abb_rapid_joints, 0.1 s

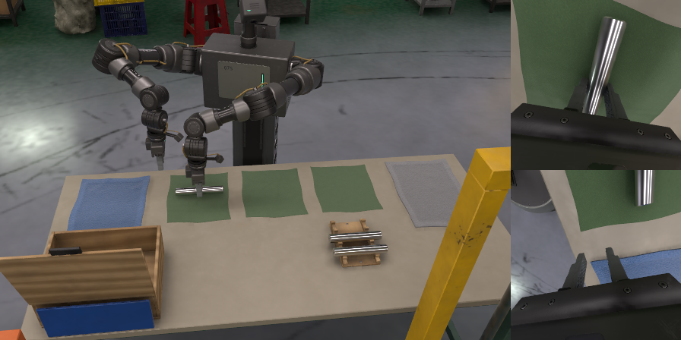R joints 118 33 -124 117 -64 12 62, 479 -247 83, 0 0 -100, 95 32 1, 34. L joints 101 -16 -115 67 -68 20 103, 528 -80 21, 0 0 -100, 95 32 0, 29. Torso joints 636. Base. Camera 1856 409 1259, -76 -16 -63, -21 98 1
T_ROB_R: MoveAbsJ [117.5,32.5,-123.5,116.8,-63.7,12.4,61.9], vmax, fine, tool0;
T_ROB_R: g_MoveTo 34.0;
T_ROB_L: MoveAbsJ [100.6,-16.4,-114.7,66.5,-68.1,20.0,103.1], vmax, fine, tool0;
T_ROB_L: g_MoveTo 29.4;
Set_torso [635.8];
Set_base [0.0,0.0,0.0];

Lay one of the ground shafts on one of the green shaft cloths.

T_ROB_R: MoveAbsJ [117.6,32.5,-123.5,117.0,-63.7,12.3,62.1], vmax, fine, tool0;
T_ROB_L: MoveAbsJ [100.6,-16.2,-114.5,67.0,-68.2,19.7,103.3], vmax, fine, tool0;
T_ROB_L: g_MoveTo 0.2;
Set_base [-0.1,0.0,0.0];
